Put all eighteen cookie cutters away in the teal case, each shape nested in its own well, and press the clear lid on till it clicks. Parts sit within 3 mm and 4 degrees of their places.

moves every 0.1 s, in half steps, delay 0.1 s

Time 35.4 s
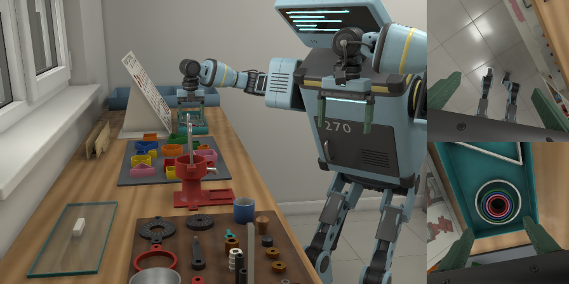C516 R472604693500600500599500511076e540571726 L581570524500600500422500562110e648530492

R483498397500494500500e441488479
R481500396498494499500
R481500396498494499500
R478498394500494500500
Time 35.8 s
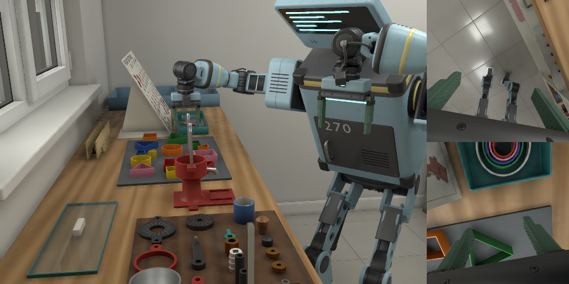C516 R468604673500600500599500515076e526568720 L581570524500600500422500562110e648530492

R475498395500494500500
R472498398500494500500
R469498399498494499500
R466498399497494501500
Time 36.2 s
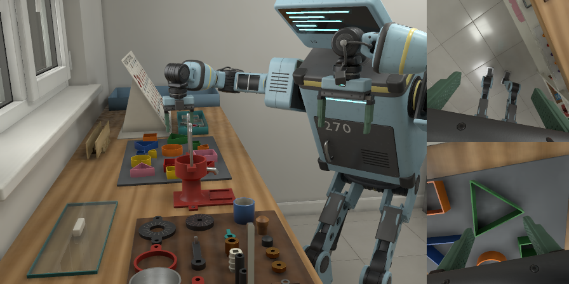C516 R462604651501600500598499519076e510564708 L581570524500600500422500562110e648530492

R464498400499494502500
R461498401499494502500
R458498402500494500500
R455500403500494500500
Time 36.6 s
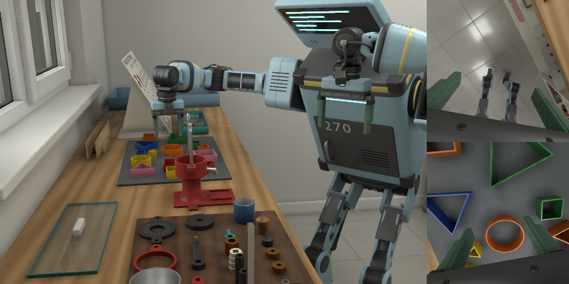C516 R452603626501600500597499524076e496559692 L581570524500600500422500562110e648530492

R453500404499494502500
R451498407499494502500
R450498409500494500500
R452500414498494499500
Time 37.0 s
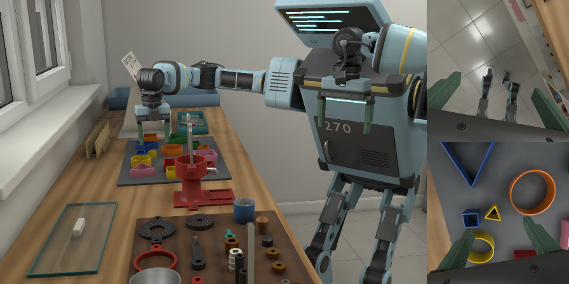C516 R443603608501600500596499528076e486554671 L581570524500600500422500562110e648530492

R458502424499496502500e479494413
R468508448499498502500
R482514473
R493510492
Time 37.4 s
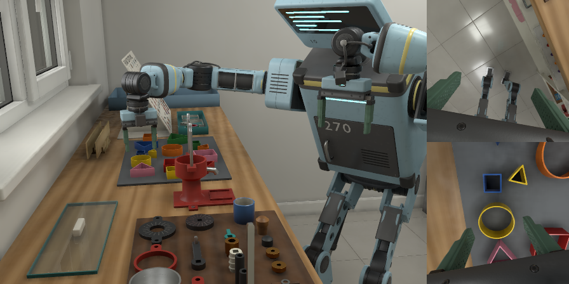C516 R436605596501600500596499530076e484553656 L581570524500600500422500562110e648530492

hold
hold
hold
R501508498
R501518498
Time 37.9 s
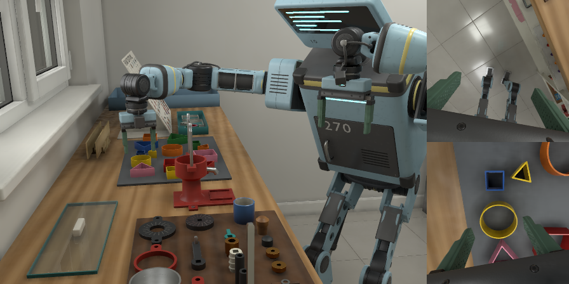C516 R436606596500600500595500530076e484553656 L581570524500600500422500562110e648530492

R503526499
R503528499
R500524500
R500518500
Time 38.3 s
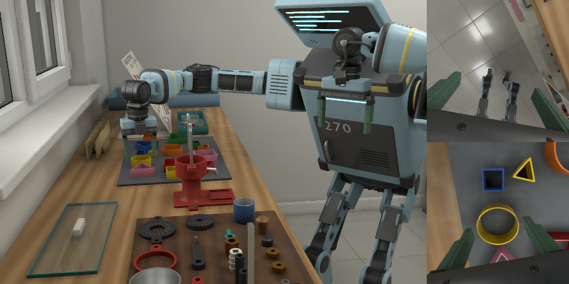C516 R436612596500600500595500530076e483555656 L581570524500600500422500562110e648530492

R500510500
hold
hold
R500500500500500500484
hold
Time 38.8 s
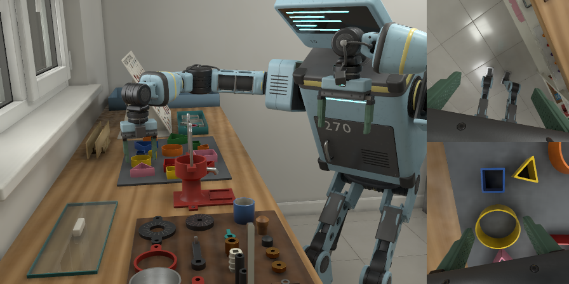C516 R436612596500600500595500530076e483555656 L581570524500600500422500562110e648530492

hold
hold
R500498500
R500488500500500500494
